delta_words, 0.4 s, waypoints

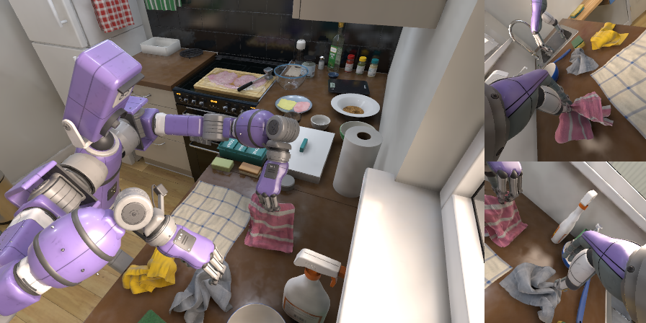R -118 591 313, 1 100 0, 96 -1 -29, 52, tips 15 13 125, 21 80 125, 4 80 126, -12 80 122. L 50 618 508, 11 99 -8, 45 2 89, 0, tips 15 -42 125, 22 -52 126, 3 -49 126, -13 -47 122. Base. Camera 754, -3 66 75, 100 5 0

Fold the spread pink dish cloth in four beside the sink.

R right 0 open 1t500500500i500500500m500500500r500500500 L right 12 down 22 away 26 tipnear 2 tipleft 2t506459477i497524487m502514492r500499500
